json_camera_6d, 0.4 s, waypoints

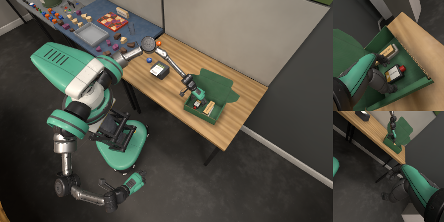R -151 370 915, 14 38 91, 64 -74 21, 47, tips 15 16 125, 23 78 125, 6 78 125, -10 40 66, -21 39 60. L 233 -67 1264, 8 41 91, -84 -46 28, 69, tips 15 -5 124, 24 -90 125, 6 -88 125, -10 -40 66, -21 -40 59. Base. Camera 1124, -4 -48 -88
{"right": {"position": [-0.151, 0.370, 0.915], "rotation": [-0.756, -0.552, 0.351, 0.639, -0.740, 0.210], "gripper": 0.047, "thumb": [0.015, 0.016, 0.125], "index": [0.023, 0.078, 0.125], "middle": [0.006, 0.078, 0.125], "ring": [-0.010, 0.040, 0.066], "little": [-0.021, 0.039, 0.060]}, "left": {"position": [0.233, -0.067, 1.264], "rotation": [-0.539, 0.784, -0.307, -0.838, -0.465, 0.285], "gripper": 0.069, "thumb": [0.015, -0.005, 0.124], "index": [0.024, -0.090, 0.125], "middle": [0.006, -0.088, 0.125], "ring": [-0.010, -0.040, 0.066], "little": [-0.021, -0.040, 0.059]}, "base": [0.000, 0.000, 0.000]}

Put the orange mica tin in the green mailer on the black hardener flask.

{"right": {"position": [-0.152, 0.369, 0.915], "rotation": [-0.763, -0.544, 0.349, 0.632, -0.741, 0.225], "gripper": 0.048, "thumb": [0.015, 0.016, 0.125], "index": [0.023, 0.078, 0.125], "middle": [0.006, 0.077, 0.125], "ring": [-0.010, 0.040, 0.065], "little": [-0.021, 0.039, 0.060]}, "left": {"position": [0.200, -0.118, 1.214], "rotation": [-0.530, 0.788, -0.312, -0.845, -0.459, 0.276], "gripper": 0.069, "thumb": [0.014, -0.005, 0.124], "index": [0.023, -0.089, 0.125], "middle": [0.006, -0.088, 0.125], "ring": [-0.010, -0.040, 0.065], "little": [-0.021, -0.039, 0.060]}, "base": [0.000, 0.000, 0.000]}
